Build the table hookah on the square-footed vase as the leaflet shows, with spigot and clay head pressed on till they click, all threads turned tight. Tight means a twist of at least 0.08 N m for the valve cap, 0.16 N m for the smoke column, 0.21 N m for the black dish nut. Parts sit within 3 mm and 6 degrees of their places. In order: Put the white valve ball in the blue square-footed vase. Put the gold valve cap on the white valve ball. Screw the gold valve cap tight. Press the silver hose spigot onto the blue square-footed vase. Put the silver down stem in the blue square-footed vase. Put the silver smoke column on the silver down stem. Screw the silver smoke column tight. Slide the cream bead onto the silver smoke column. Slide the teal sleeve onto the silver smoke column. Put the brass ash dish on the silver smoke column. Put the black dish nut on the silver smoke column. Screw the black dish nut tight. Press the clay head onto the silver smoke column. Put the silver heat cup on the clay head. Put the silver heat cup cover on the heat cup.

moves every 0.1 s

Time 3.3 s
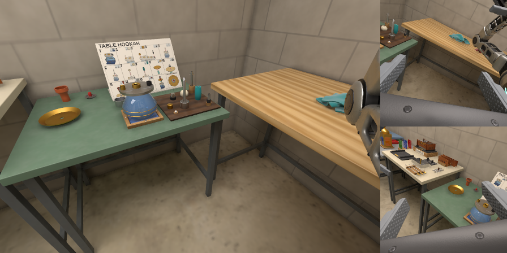C535 R503483307408517535526460588110e582534316 L435515270573515567568484429110e385577218 E477534

hold
R500498500 L500498500
R500494500e500494500 L500494500e500494500
R500488500e500488500 L500488500e501488500
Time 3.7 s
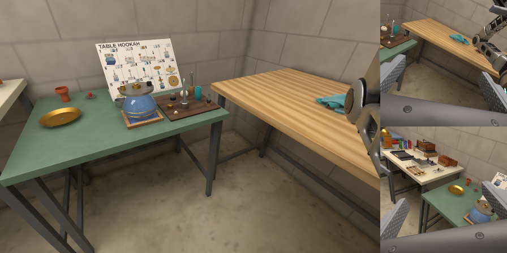C535 R503483307408517535526460588110e582534316 L435515270573515567568484429110e385577219 E477534

R500482500e501482500 L500482500e501483500
R500478500e500478500 L500478500e499478500
R500473500e498474501 L500473500e496473501
R500475500e498476501 L500475500e497475501
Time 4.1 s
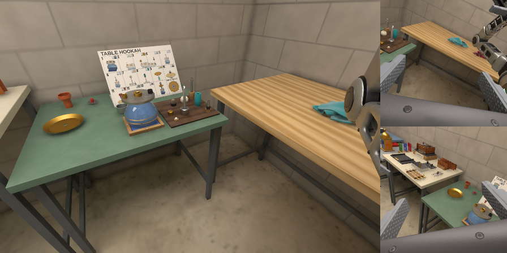C535 R503481307408517535526460588110e582534316 L435513270573515567568484429110e384577219 E477534

R500479500e500479500 L500479500e499479500
R500480500e500480500 L500480500e500480500
R500481500e500480500 L500481500e501481500
R500480500e500480500 L500480500e501481500
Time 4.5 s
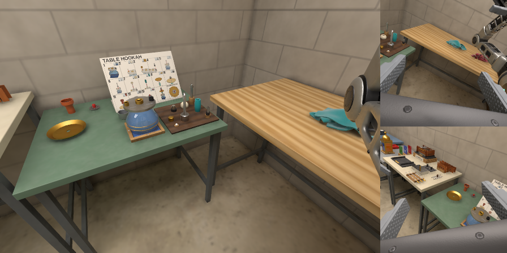C535 R503481307408517535526460588110e582533316 L435513270573515567568484429110e384576219 E477534

R500479500e501479500 L500480500e500480500
R500480500e500480500 L500480500e500480500
R500481500e500481500 L500481500e500481500
R500481500e500481500 L500480500e500480500
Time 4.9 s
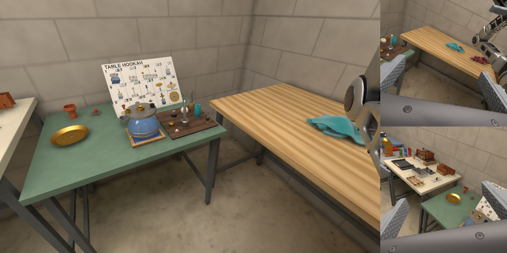C535 R503481307408517535526460588110e582533316 L435513270573515567568484429110e384576219 E477534

R500481500e500480500 L500480500e501481500
R500479500e500479500 L500479500e500479500
R500479500e500479500 L500480500e500480499
R500480500e500480500 L500480500e500480499
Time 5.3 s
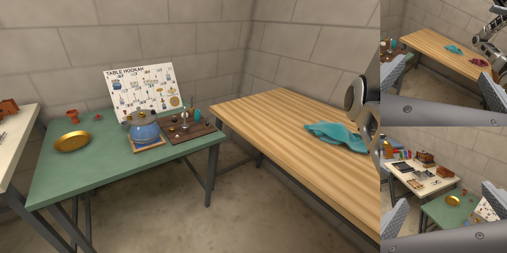C535 R503481307408517535526460588110e582533316 L435513270573515567568484429110e384576219 E477534

R500482500e501482500 L500482500e502482500
R500485500e502485499 L500485500e504486499
R500491500e502490499 L500491500e504491499
hold
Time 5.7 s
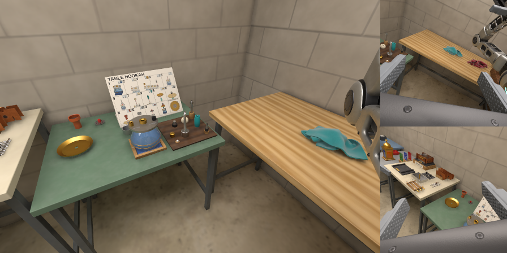C535 R503483307408516535526460588110e582534316 L435515270573515567568484429110e385577218 E477534

hold
R500499500
hold
hold
B501500500
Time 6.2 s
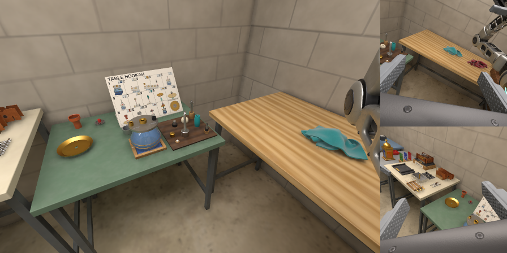C535 R503483307408517535526460588110e582534316 L435515270573515567568484429110e385577219 E477534

B506500499
B514500497
B524500495
B533500493
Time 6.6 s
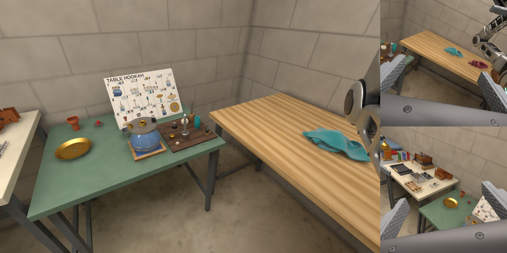C534 R503483306408516535526460588110e582534317 L435515270573515567569484429110e385577219 E477534

B541500491
B548499489
B555499488
B560499487
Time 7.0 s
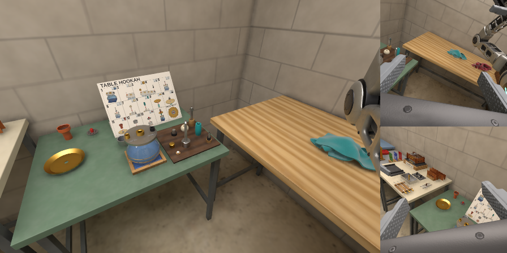C534 R503483307408517535526460588110e581534319 L435515270573515567568484429110e384577222 E477534

B565499486
B568499485
B569499485
B570499485
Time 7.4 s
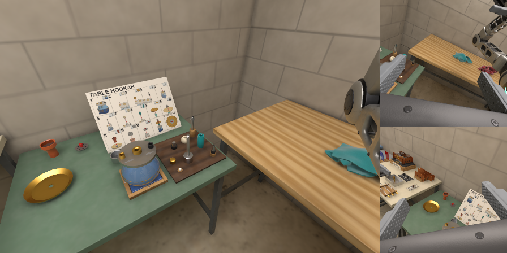C535 R503483307408517535526460588110e582534316 L435515270573515567568484429110e385577218 E477534

B570499485
B568499485
B565499486
B560499487
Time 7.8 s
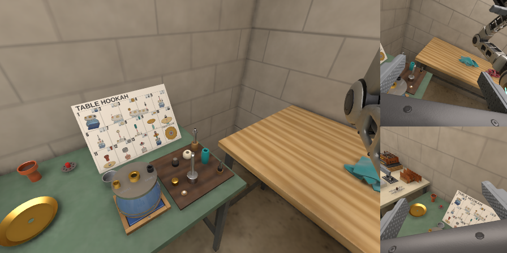C535 R503483307408517535526460588110e582534319 L435515270573515567568484429110e384577222 E477534

B555500488
B549500489
B543500490
B535499492
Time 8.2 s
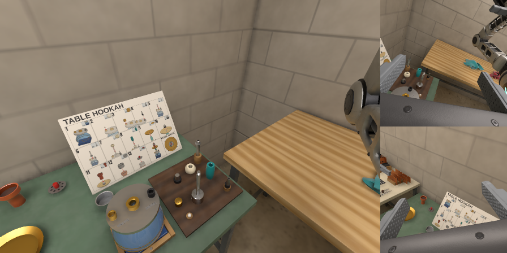C535 R503483307408517535526460588110e582534316 L435515270573515567568484429110e385577218 E477534

B526500494
B516500497
B507500499
hold
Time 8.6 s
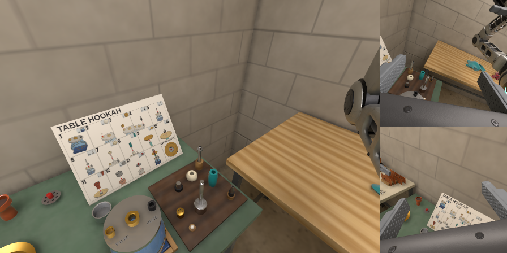C535 R503483307408517535526460588110e582534316 L435515270573515567568484429110e385577218 E477534

hold
hold
hold
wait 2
E505502
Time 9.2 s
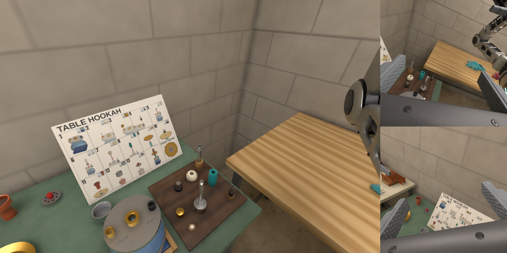C535 R503483307408517535526460588110e582534316 L435515270573515567568484429110e385577219 E477534

E526510
E554521
E578529
E582531
